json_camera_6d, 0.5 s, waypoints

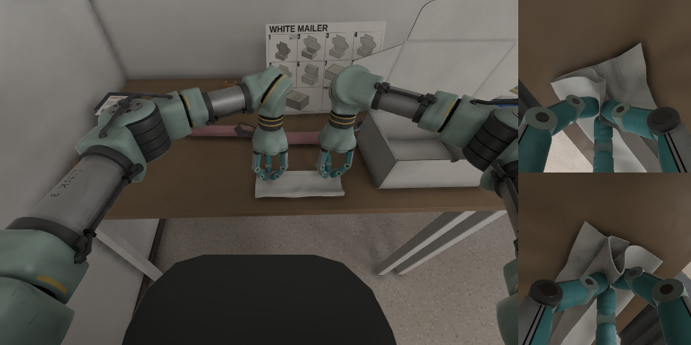R 198 -4 647, 0 77 63, 6 63 -77, 4, tips 0 -5 145, 10 8 147, -10 8 147. L 27 3 640, 0 78 63, -6 -63 77, 5, tips 0 5 145, 10 -8 147, -11 -8 147. Base. Head 0 50. Camera 535, 0 -64 -77
{"right": {"position": [0.198, -0.004, 0.647], "rotation": [0.998, -0.036, 0.048, 0.060, 0.631, -0.773], "gripper": 0.004, "thumb": [0.000, -0.005, 0.145], "index": [0.010, 0.008, 0.147], "middle": [-0.010, 0.008, 0.147]}, "left": {"position": [0.027, 0.003, 0.640], "rotation": [-0.998, 0.038, -0.052, -0.064, -0.631, 0.774], "gripper": 0.005, "thumb": [0.000, 0.005, 0.145], "index": [0.010, -0.008, 0.147], "middle": [-0.011, -0.008, 0.147]}, "base": [0.000, 0.000, 0.000], "head": [0.001, 0.873]}

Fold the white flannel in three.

{"right": {"position": [0.196, -0.009, 0.672], "rotation": [0.998, -0.041, 0.055, 0.068, 0.573, -0.817], "gripper": 0.001, "thumb": [0.000, -0.001, 0.143], "index": [0.011, 0.006, 0.147], "middle": [-0.010, 0.006, 0.147]}, "left": {"position": [0.025, -0.001, 0.663], "rotation": [-0.997, 0.041, -0.064, -0.076, -0.576, 0.814], "gripper": 0.001, "thumb": [0.000, 0.001, 0.143], "index": [0.011, -0.006, 0.147], "middle": [-0.011, -0.006, 0.146]}, "base": [0.000, 0.000, 0.000], "head": [0.001, 0.873]}
